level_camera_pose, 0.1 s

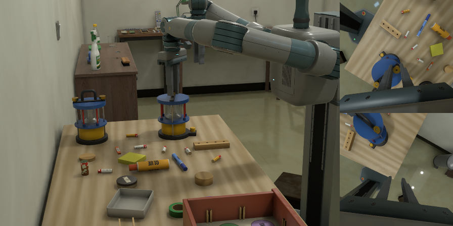R 119 421 2150, 0 100 0, -44 0 90, 35. L 0 486 1859, 0 100 0, -61 0 -79, 25. Base. Camera 688, -1 30 96, 100 3 0
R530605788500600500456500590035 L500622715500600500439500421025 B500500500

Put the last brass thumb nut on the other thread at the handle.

L500622715500600500439500421000
